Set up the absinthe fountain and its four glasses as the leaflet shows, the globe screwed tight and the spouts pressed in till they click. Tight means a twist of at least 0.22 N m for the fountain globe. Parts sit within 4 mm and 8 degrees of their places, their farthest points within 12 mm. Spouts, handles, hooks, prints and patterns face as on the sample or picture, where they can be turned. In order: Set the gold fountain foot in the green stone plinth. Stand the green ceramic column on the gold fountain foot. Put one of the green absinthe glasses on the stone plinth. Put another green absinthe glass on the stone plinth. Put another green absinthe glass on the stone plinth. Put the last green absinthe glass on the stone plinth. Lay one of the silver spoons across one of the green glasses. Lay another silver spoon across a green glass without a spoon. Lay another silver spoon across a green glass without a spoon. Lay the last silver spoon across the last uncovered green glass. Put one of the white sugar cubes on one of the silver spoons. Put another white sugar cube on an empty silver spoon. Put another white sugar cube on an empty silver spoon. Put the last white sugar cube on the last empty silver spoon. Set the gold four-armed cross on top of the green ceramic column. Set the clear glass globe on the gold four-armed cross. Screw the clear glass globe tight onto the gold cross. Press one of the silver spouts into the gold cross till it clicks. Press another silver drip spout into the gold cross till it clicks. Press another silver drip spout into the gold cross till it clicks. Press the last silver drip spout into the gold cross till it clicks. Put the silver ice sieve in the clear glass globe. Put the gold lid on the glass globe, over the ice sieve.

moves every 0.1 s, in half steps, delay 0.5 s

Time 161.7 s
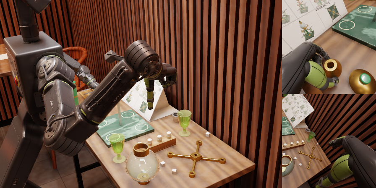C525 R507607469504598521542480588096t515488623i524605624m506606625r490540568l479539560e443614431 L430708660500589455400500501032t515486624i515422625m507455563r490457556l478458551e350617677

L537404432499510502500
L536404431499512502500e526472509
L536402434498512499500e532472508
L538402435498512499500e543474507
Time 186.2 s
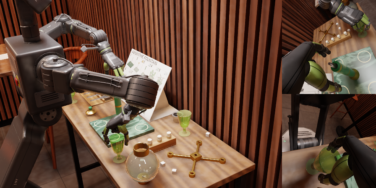C525 R462693538500600500404500527063t515509624i524586625m506588625r490540567l478539560e494605473 L455647608500600500431500573095t515509624i524399625m506398625r490459562l478460556e382594679

R498498499m500495500 L414540590502510501500r500500502
Rm500496500 L415542588502510501500l501501501
Rm500495500 L416546587502510501500
Rt500504500i500499500m500499500r500500499l501500499 L416548587502510501500
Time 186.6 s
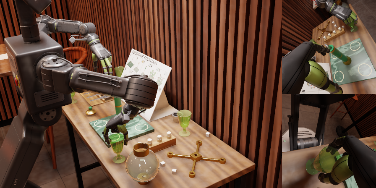C525 R462693538500600500404500527058t515508624i524581625m506582625r490540567l478539560e493605473 L437646628501600500435501576096t515509624i524397625m506397625r490459564l478460558e352598679

Rt500509500i500496500m500498500r500500498l501500498 L418548585502510501500
Rt500512500i500495500m500498499r500500497l501500497 L419546586502508501500e461504476
Rt500510500m500497499r500500497e500496500 L419546586502508501500e471504482
Rt500510500i499495500m500495499r500500497l501500497 L419544586502508501500e483502486
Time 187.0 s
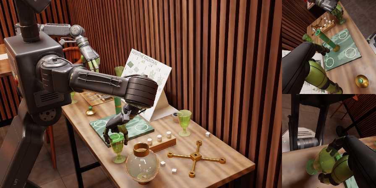C525 R461693538500600500404500527057t515508624i524582625m506577625r490540567l478539560e494605473 L419655647501600500441500580096t515509624i524397625m506397625r490459566l479461560e331601672

Rr500500497 L424542583502508501500e494500492
Rm500494499r500500497l500500498 L430544577502506501500e500504500
Rr500500497l500500498 L446540559502504501500
L463534539
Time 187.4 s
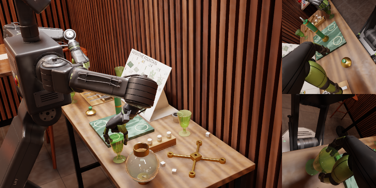C525 R461693538500600500404500527054t515510624i524581625m506577625r490540564l479539558e494605473 L401665666500600500446500584096t515509624i524397625m506397625r490459566l479461560e321601666

Rt501510500r500501497l500501498 L480518518502502501500
hold
hold
Rr499501498l500501498
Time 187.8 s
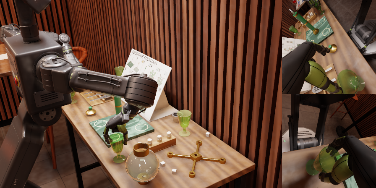C525 R461693539500600500404500527053t515511624i524581626m506577625r490540561l479540555e494605473 L385675684500600500450500586096t515509624i524397625m506397625r490460566l479461560e321601666

hold
hold
Rt502510499r500502499 L503498497
R497500497
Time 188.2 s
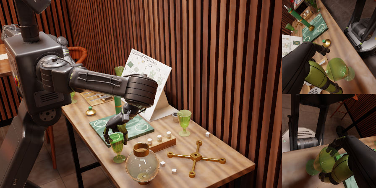C525 R461693539500600500404500527053t515511625i524581626m506577625r490541558l479540553e494605473 L382679687500600500451500587096t515509624i524397625m506397625r490460566l479461560e322601666

L503496497
hold
hold
hold
R497486503
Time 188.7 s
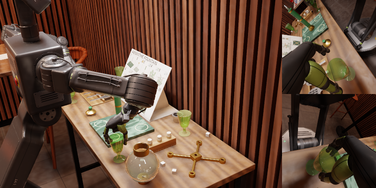C525 R461693539500600500404500527053t515511624i524581626m507577625r490543556l478541551e494605473 L382679687500600500451500587096t515509624i524397625m506397625r490459566l479461560e322601667

R496474512
R489468535t499509500
R480466559e523486560
R475464581
R472464594
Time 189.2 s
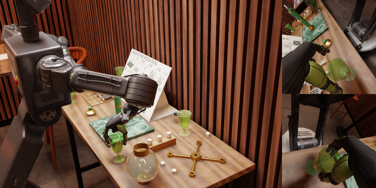C525 R461693538500600500404500527053t516511624i524581626m507577625r490543556l478541551e494605473 L382679687500600500451500587096t515509624i524397625m506397625r490460566l479461560e322601667

R473472599e520494605
R478484593e513496601
R485496573
R488504550
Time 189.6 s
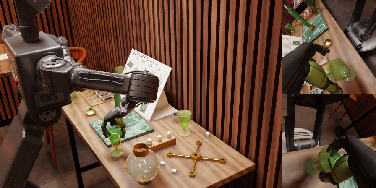C525 R458686548500600500404500527053t515511625i524581626m507577625r490543556l478541551e498602484 L382678687500600500451500587096t515509624i524397625m506397625r490460566l479461560e322601667

R494504523
hold
hold
Rt501510499
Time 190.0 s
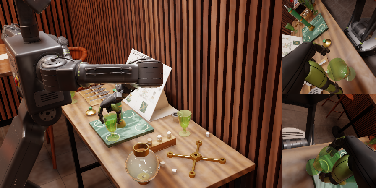C525 R453682569500600500404500527053t515511625i524581626m507577625r490543556l478541551e501602504 L382679687499600500451500587096t515509624i524397625m506397625r490460566l479461560e322601667

hold
hold
R494506511500500503500
R491516521501500506500
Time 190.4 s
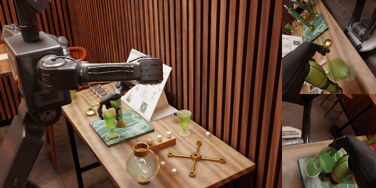C525 R452683574500600500404500527053t515511625i524581626m507577625r490543556l478541551e501603508 L382679687499600500451500587096t515509624i524397625m506397625r490459566l479461560e322601666

R492526519501500506500
R496530512
R496526505
R498518499e497510513
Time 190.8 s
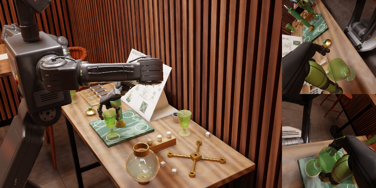C525 R452684575499600500404499527053t515511624i524581626m507577625r490543556l478541551e501604509 L382679687500600500451500587096t515509624i524397625m506397625r490459566l479461560e322601667

Re498504509
hold
R501504496499500502500
hold
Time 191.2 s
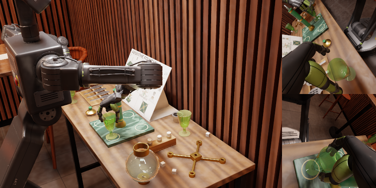C525 R450689579497600500404497527052t515511624i523580626m507576625r490543556l478541551e500609512 L382679687499600500451500587096t515509624i524397625m506397625r490460566l479461560e322601667

L500498497
hold
R502498494
R504492493
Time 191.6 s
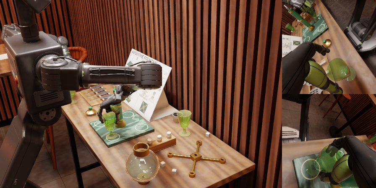C525 R450690579496600500404496527050t516512624i523579626m507576625r490543556l478541551e500610513 L382679687500600500451500587096t515509624i524397625m506397625r490459566l479461560e322601667

R506492489
R507494488
R506502487
R503506490
R501504496
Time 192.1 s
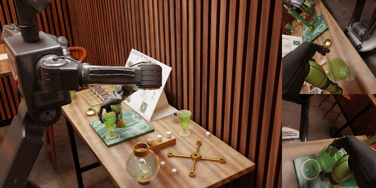C525 R451690578496600500404496527051t516512624i523579626m507576625r490543556l478541551e500610512 L382679687499600500451500587096t515509624i524397625m506397625r490460566l479461560e322601667

hold
hold
R500498497
hold
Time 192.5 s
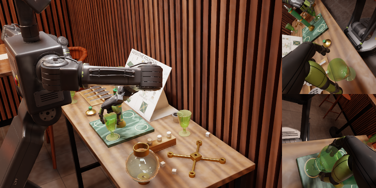C525 R452690576496600500404496527050t516512624i523579626m507576625r490543556l478541551e500610510 L382679687500600500451500587096t515509624i524397625m506397625r490460566l479461560e322601667

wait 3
Rt499508500i501497500m499496499
hold
hold
L500500497t500499500m500501500
R500502497t500503500i500499500m500498500 L501514496t500493501i500504500m500505500
R501504498t500499500i499500500m501500500 L502530494
